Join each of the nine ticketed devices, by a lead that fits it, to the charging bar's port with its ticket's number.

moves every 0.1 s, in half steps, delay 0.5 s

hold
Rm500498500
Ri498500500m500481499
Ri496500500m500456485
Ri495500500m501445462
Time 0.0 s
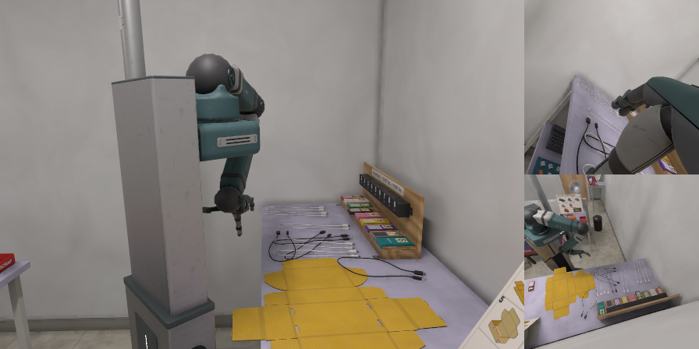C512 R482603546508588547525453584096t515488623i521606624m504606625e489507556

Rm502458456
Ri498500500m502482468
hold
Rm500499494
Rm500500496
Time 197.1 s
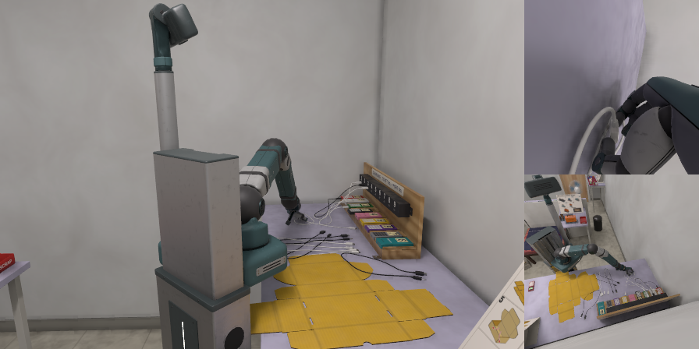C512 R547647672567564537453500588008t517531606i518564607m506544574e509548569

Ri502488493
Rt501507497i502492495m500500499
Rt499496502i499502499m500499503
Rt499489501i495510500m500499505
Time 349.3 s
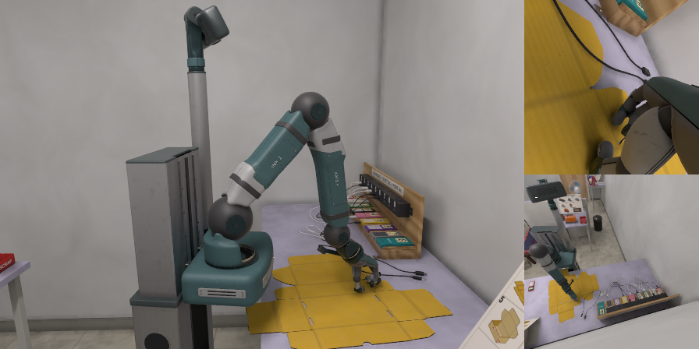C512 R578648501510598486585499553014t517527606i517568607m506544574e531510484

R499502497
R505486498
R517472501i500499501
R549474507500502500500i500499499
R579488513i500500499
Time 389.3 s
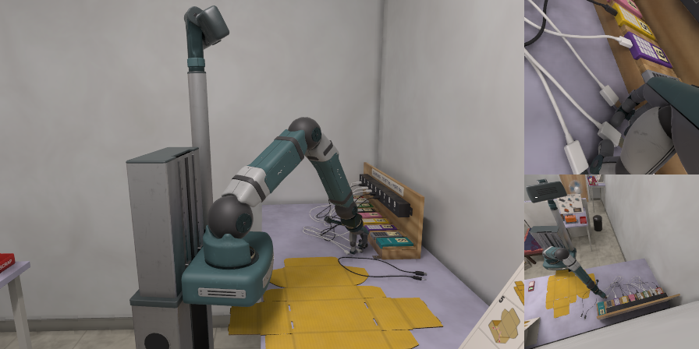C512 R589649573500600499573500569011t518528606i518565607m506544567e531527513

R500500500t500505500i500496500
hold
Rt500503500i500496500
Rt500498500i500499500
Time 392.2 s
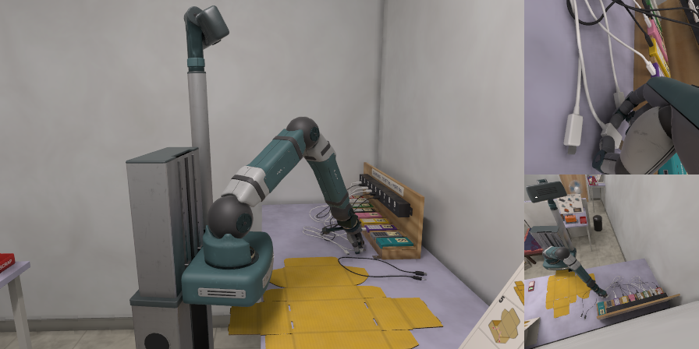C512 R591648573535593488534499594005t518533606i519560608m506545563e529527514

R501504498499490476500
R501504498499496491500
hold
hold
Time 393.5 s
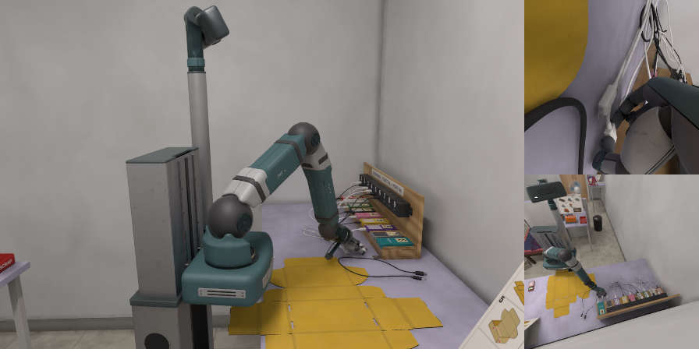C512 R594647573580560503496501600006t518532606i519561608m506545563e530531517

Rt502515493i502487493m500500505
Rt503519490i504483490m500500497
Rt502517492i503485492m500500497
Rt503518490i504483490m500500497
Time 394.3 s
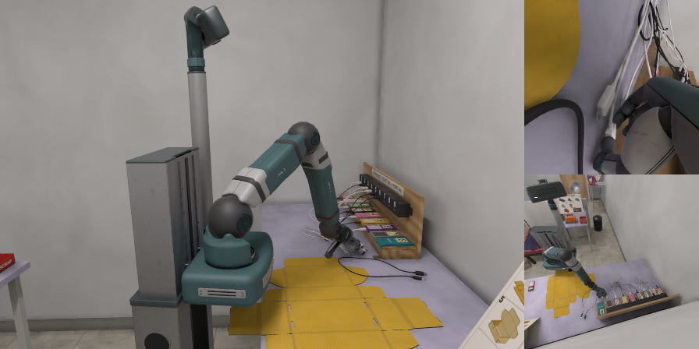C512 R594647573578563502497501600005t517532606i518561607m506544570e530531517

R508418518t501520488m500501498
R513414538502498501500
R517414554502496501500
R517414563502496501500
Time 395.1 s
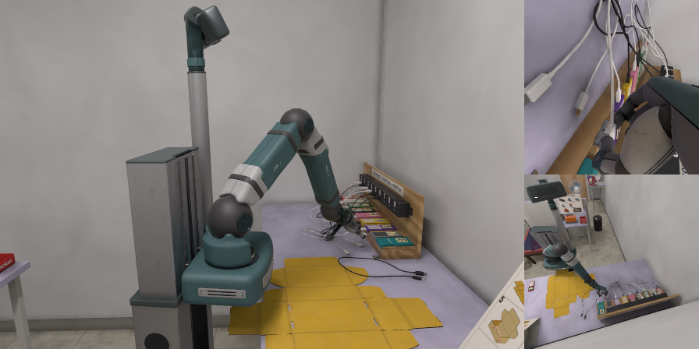C512 R595630577578563503497500600005t518533607i518560607m506545564e524520512

R546452547502502501500
R551480528
R544500509501504498500
R526506500
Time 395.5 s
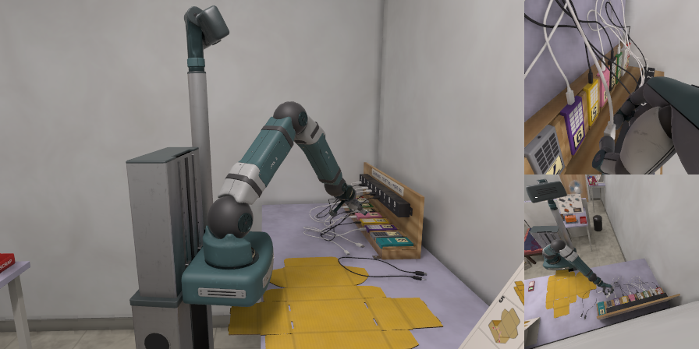C512 R599611591577563506494499600005t518533607i518560607m506545564e520516511

R509502499
hold
hold
hold
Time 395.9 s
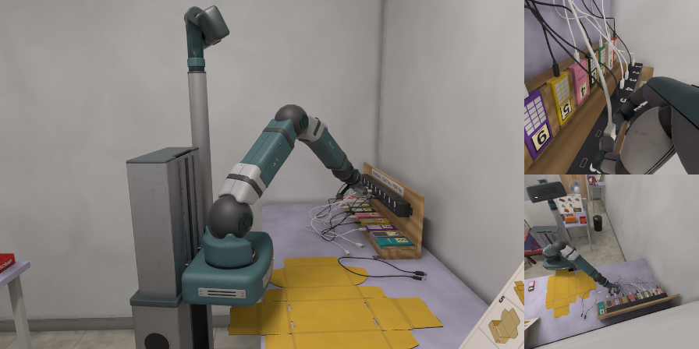C512 R608601601577564506494498600005t518533607i518560607m506545564e522519513

hold
hold
hold
R511520500499502502500
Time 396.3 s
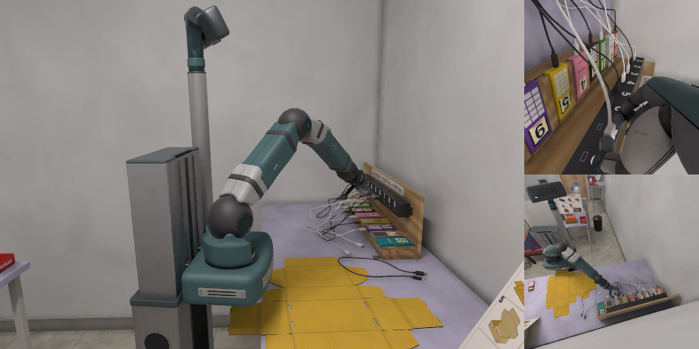C512 R611601601577563505495498600005t518533607i518560607m506545564e523521513

R519542501497502503500
R528546501495502502500
R532536500
R530520501498502499500
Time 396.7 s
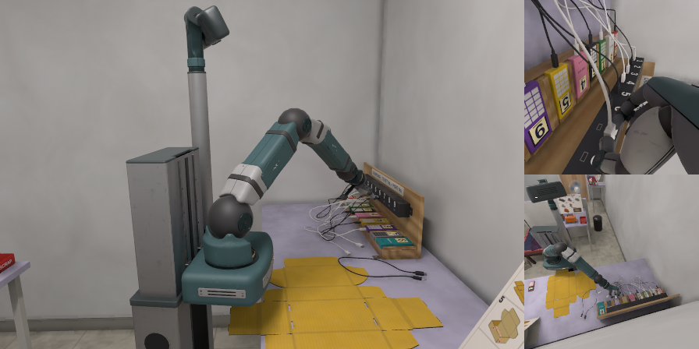C512 R611601601577563505495498600005t518533607i518560607m506545564e523521513

R525508502500502500500
R515500500
hold
R500498500500500500500
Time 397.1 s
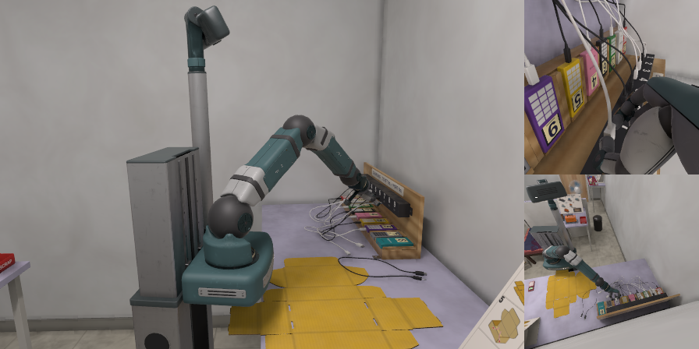C512 R616609601577564502497501600005t518533607i518560607m506545564e527526516

hold
R500500500
R504500500
R511500500
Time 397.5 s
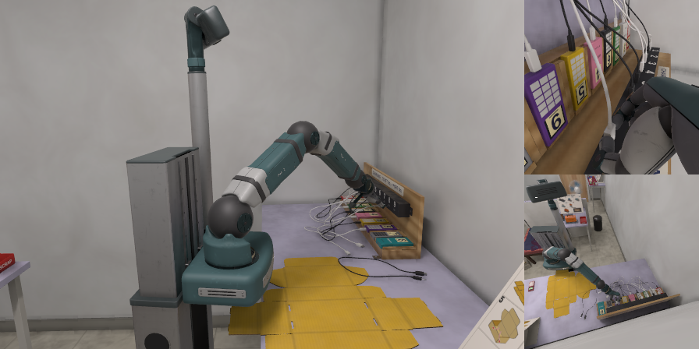C512 R621611601577564501498501600005t518533607i518560607m506545564e530530517

R515500500500502500500
R513500499
hold
hold
R504500500
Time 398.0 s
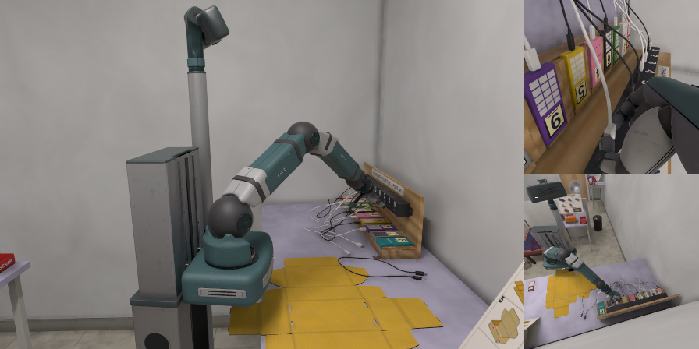C512 R621611601577564501498501600005t518533607i518560607m506545564e530531517

hold
hold
R511500500
R517500501500502500500t500520488i504482490m500500499
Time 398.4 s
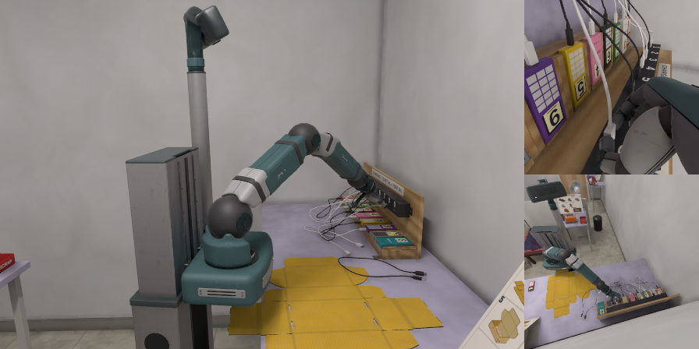C512 R623611601577564500499501600005t518533607i518560607m506545564e531532517

hold
hold
hold
R504500500
hold
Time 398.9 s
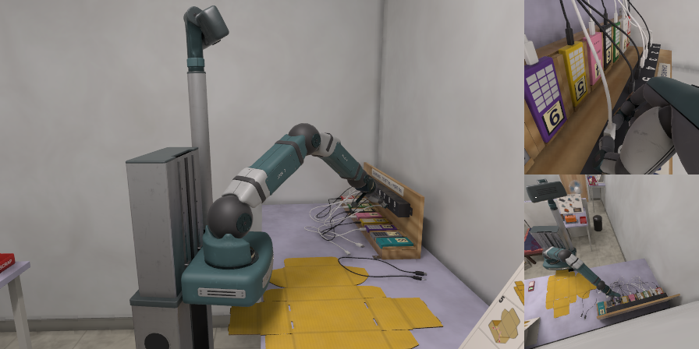C512 R623611601577564500499501600005t519533607i518560607m506545564e531532517

R504500500504502500500
R506500502511504500500
R506500502511504500500
R506500502509504499500
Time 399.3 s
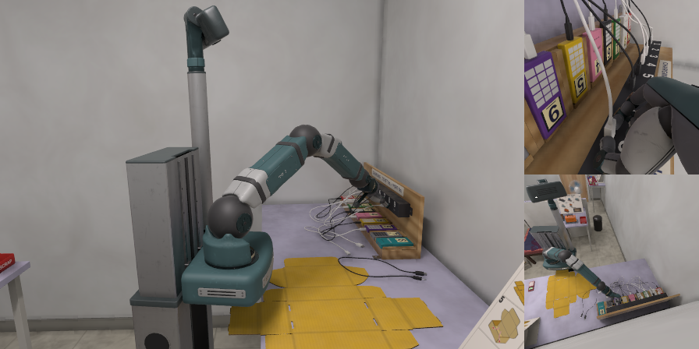C512 R625611601577564500499501600005t518533606i518561608m506545563e532533517

R506500502500500500500
R506500500491496501500
R506500500485494500500
R506500500483492499500
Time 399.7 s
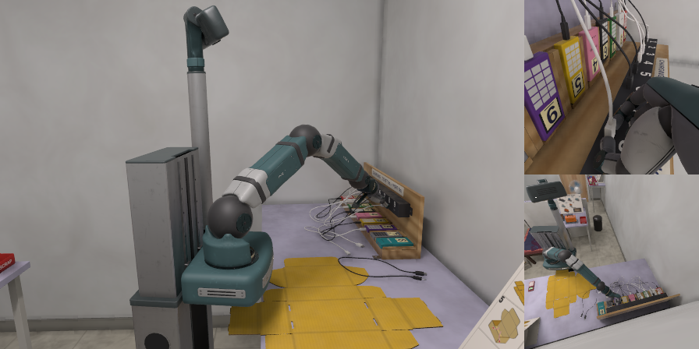C512 R625611601577564501501497600005t517533606i518561608m506545563e532533517

R506500500485492500500
R504500500489496500500
R504500500496498500500
hold
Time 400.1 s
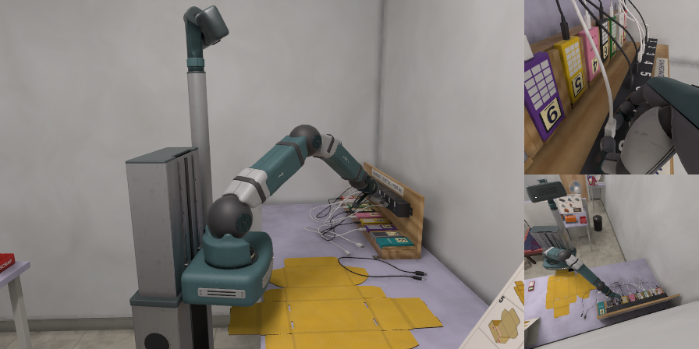C512 R625611601576564500500499600005t517533606i518561608m506545563e532533517

hold
R506500502509504499500
R506500502515508500500
R506500502511506500500
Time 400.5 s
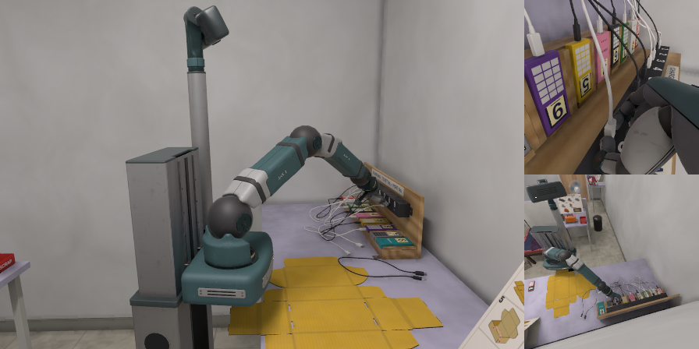C512 R625611601577564498496509600005t518533606i518561608m506545563e532534518

R506500500504502500500
hold
hold
R494500500
R483500499500498500500
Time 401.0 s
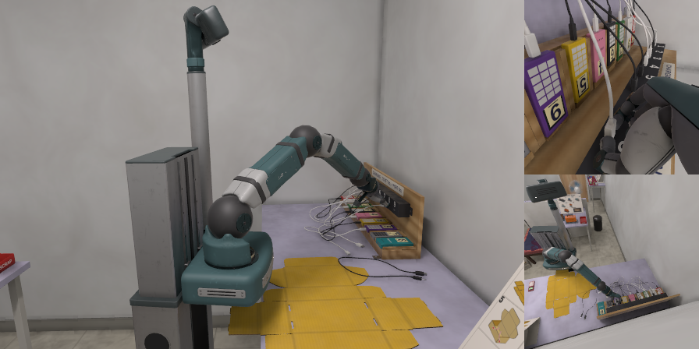C512 R625611601576564499499503600005t518533606i518561608m506545563e532534517

R476500501t501519488i504481488
R477498499500498500500
R487500499
hold
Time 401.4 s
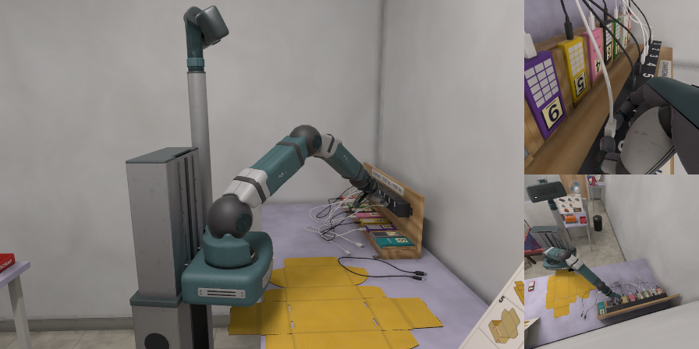C512 R625611601577564500499501600005t518533606i518561608m506545563e532533517

hold
hold
hold
R504500500509504499500
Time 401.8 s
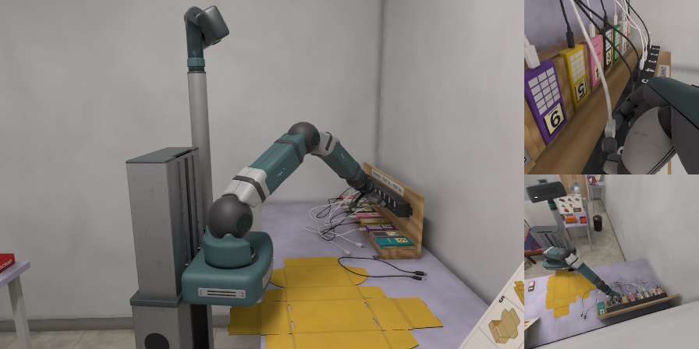C512 R621611601577564501498501600004t515534606i518561609m506545563e530531517

R508500501520508499500
R513500501522510498500
R515500500518508499500
R515500500512504498500
R513500499504502500500
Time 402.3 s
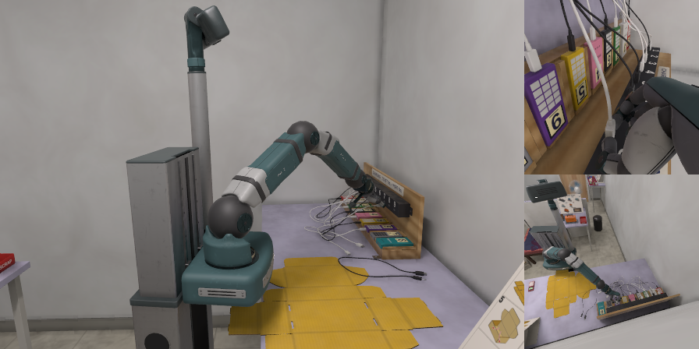C512 R620611601576564501498501600004t515534606i518561609m506545563e530530517

hold
R506500500
R506500500
R507500499
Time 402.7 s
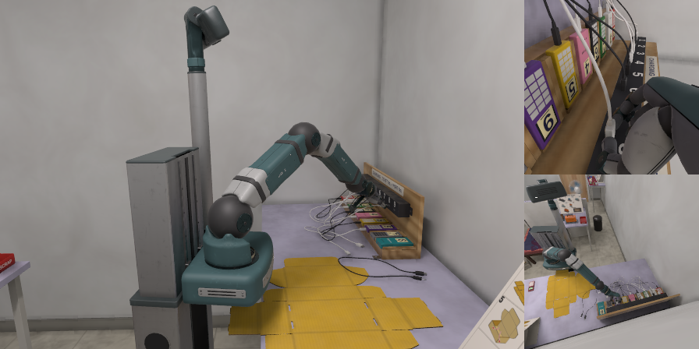C512 R623611601577563505504487599004t515534606i518561609m506545563e531532517

hold
R498500499
R491498501
R487498499500498500500
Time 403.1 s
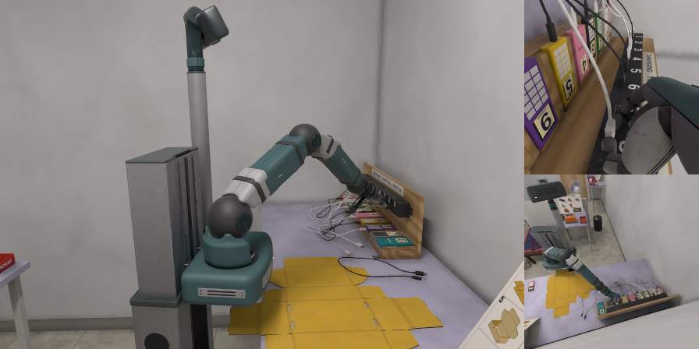C512 R624611601577563505505485599004t516533606i519561608m506545563e531532517

R487496499t504518489i504481487
R492498499
hold
hold
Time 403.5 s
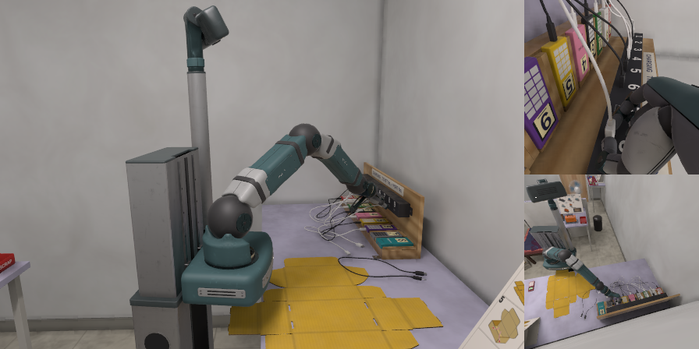C512 R624611601577563505505485599004t515534606i519561608m506545563e531532517

hold
hold
R506500500496500500500
R513500499494498500500
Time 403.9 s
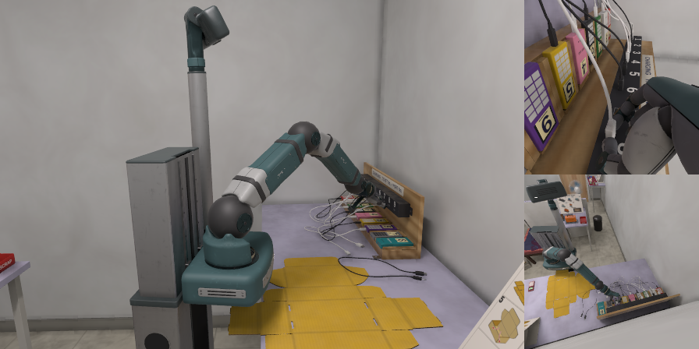C512 R622611601577563506504485599005t515533606i518561608m506545563e530531516

R515500500496500500500
R515500500
hold
hold
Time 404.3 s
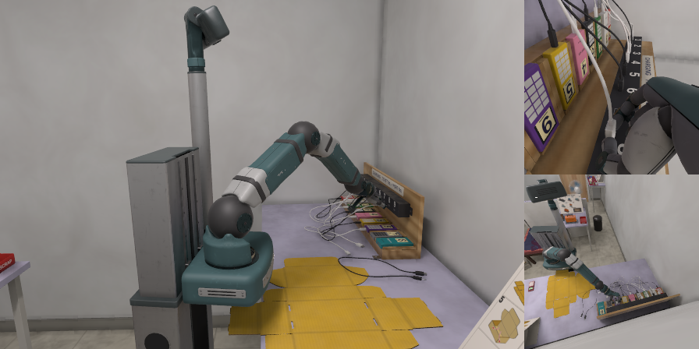C512 R622611601577563506504486599005t515533606i518561608m506545563e530531517

R497498501
R492500499
R487504499500498500500
R487506499
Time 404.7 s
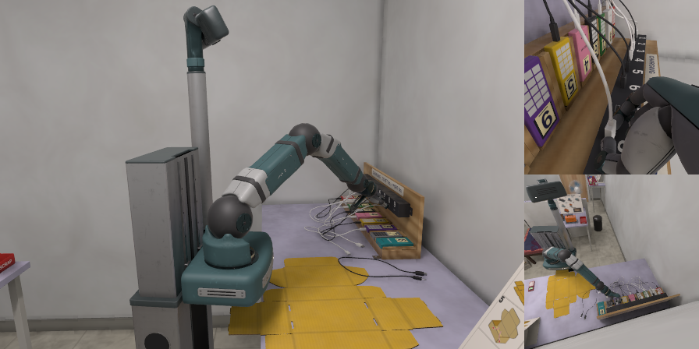C512 R624611601577563504504489599005t517533606i518561608m506545563e531532517

R493504501
hold
R500502500
hold
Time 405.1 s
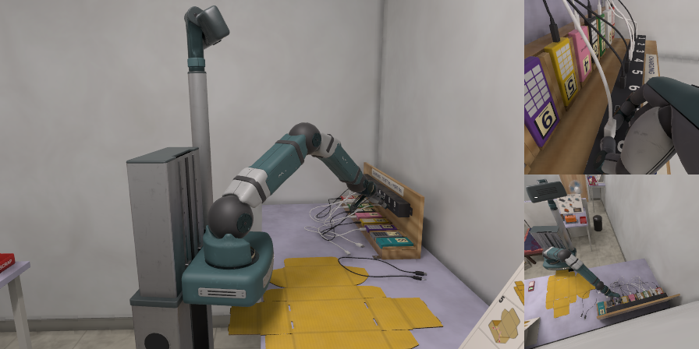C512 R623611601577563504504489599005t517533606i518560608m506545563e531531517

R501500498
R503500499492498499500
R507500499483494499500
R509500499485494500500
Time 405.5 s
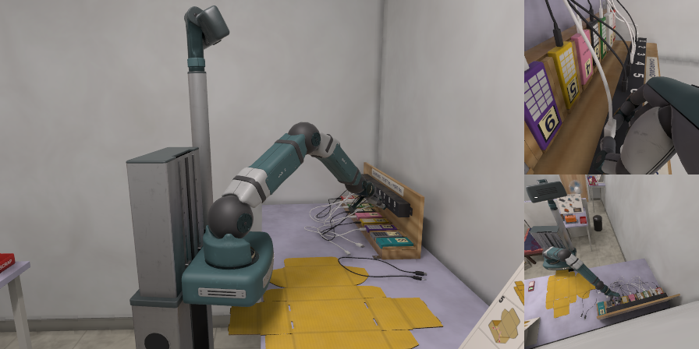C512 R622611601577563505503489599005t517533606i518560608m506545563e530531517

R511500500489496500500
R511498500
R511498500498500499500
hold
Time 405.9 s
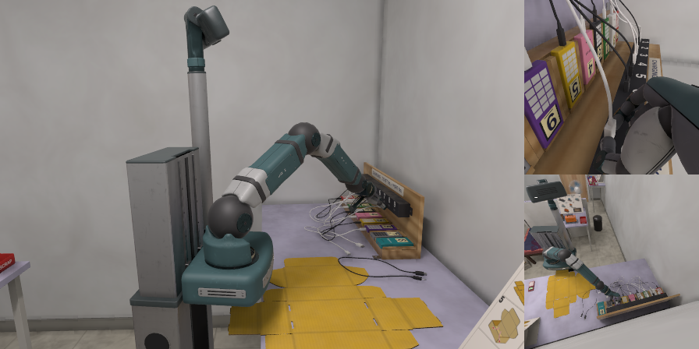C512 R622612601577563503502493600005t517533606i518560608m506545563e531531517

hold
R501500498
R490498498
R478494500500498500500
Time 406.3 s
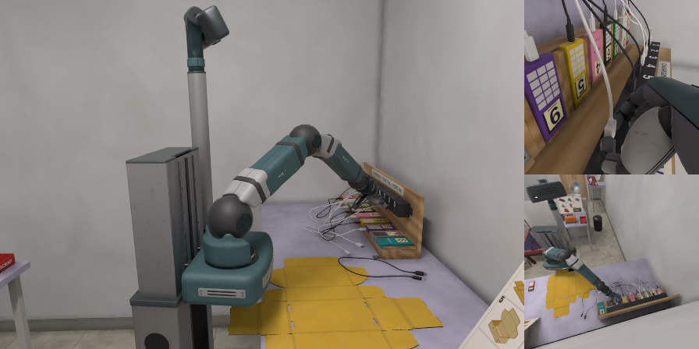C512 R624612601577563501499500600005t517533606i518560608m506545563e531533517

R469484502500496500500
R465472501
R464460498500496500500
R467460497
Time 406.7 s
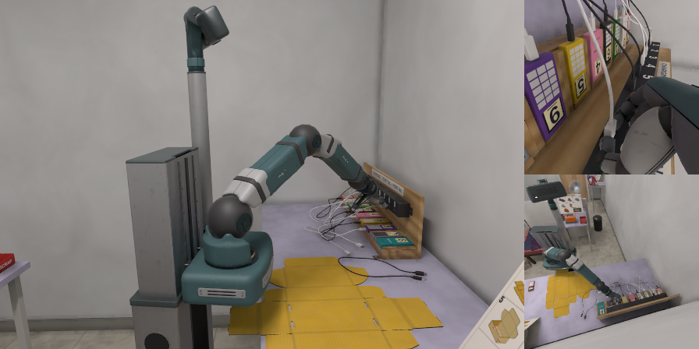C512 R624612601578563501499500600005t518533606i518560608m506545563e531533517

R473468498500498500500
R485482500
R496494500
hold
